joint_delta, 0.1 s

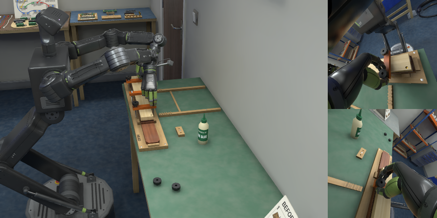R joints 118 14 -122 83 107 -106 157, 491 -163 102, 0 0 -100, -19 -98 0, 27, tips 15 24 125, 24 66 125, 6 66 125, -10 43 56, -22 42 51. L joints 97 24 -93 57 129 -112 -116, 495 159 101, 0 -1 -100, 91 41 -1, 27, tips 15 -25 124, 24 -67 125, 5 -67 125, -10 -43 56, -22 -42 51. Torso joints 336. Base. Camera 234 -1685 916, 17 86 -48, 98 -20 0

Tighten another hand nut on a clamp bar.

R493480480442560483560508t501495500i500505500m500505500r500499500l501500500 L526466437480507472390508t500503500i500495500m500495500r500500500l500500500 T501 B500500500
